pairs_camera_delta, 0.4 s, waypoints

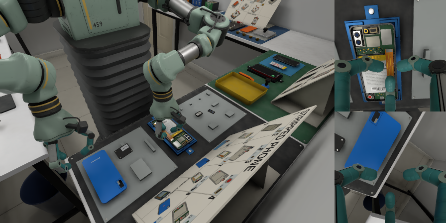R -258 133 473, 13 89 45, -76 38 -53, 48, tips 0 -32 132, 27 16 132, -28 16 132. L -1 75 624, 8 80 60, -43 57 -70, 25, tips 0 21 133, 17 -10 132, -18 -10 133. Base. Camera 517, 1 -72 -70

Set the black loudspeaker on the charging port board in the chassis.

R: position x=+0 y=+1 z=+0 grip=+1 thumb thumb_x=+0 thumb_y=+0 thumb_z=+0 index index_x=+1 index_y=+0 index_z=+0 middle middle_x=-1 middle_y=+0 middle_z=+1 | L: position x=+22 y=-18 z=+9 rotation rx=-5.1 ry=+3.5 rz=+3.3 grip=+5 thumb thumb_x=+0 thumb_y=+2 thumb_z=+0 index index_x=+3 index_y=-1 index_z=+0 middle middle_x=-2 middle_y=-1 middle_z=-1 | base forward=+0 left=+0 turn_left=+0.0
